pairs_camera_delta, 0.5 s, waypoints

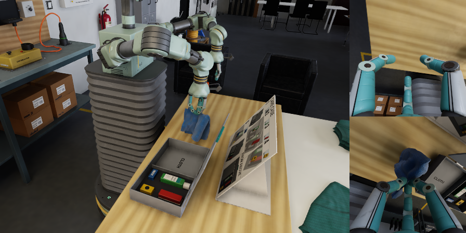R 105 -24 1165, -4 86 51, -39 46 -80, 0, tips 0 -10 148, 4 6 148, -6 4 146. L 227 -242 1477, -4 86 51, 38 48 -79, 60, tips 0 38 147, 33 -19 146, -33 -19 146. Base. Camera 737, 4 -86 -51

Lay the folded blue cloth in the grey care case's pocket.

R: position x=-10 y=+10 z=-22 rotation rx=+0.1 ry=-0.5 rz=-0.2 grip=+45 thumb thumb_x=+0 thumb_y=+33 thumb_z=-24 index index_x=-35 index_y=-23 index_z=-37 middle middle_x=+35 middle_y=-21 middle_z=-35 | L: position x=+0 y=+0 z=+0 grip=+1 index index_x=+0 index_y=+0 index_z=+0 middle middle_x=+0 middle_y=+0 middle_z=+0 | base forward=+0 left=+0 turn_left=+0.0
